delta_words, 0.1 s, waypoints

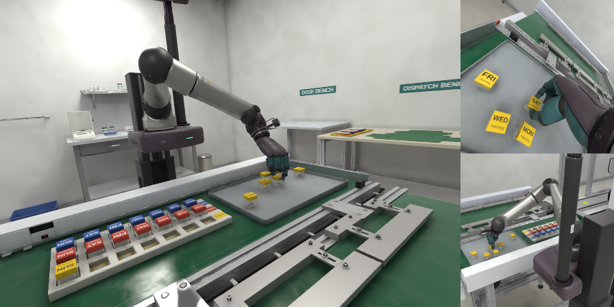R 145 247 758, 0 100 0, 55 0 -83, 13, tips 15 28 124, 15 68 125, 7 43 72, -10 40 64, -21 39 58. Base. Camera 286, -2 21 98, 100 8 0

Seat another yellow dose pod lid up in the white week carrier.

R near 1 cw 1 close 13t501513496i502486497m500500499r500500499l501500499 B499500500
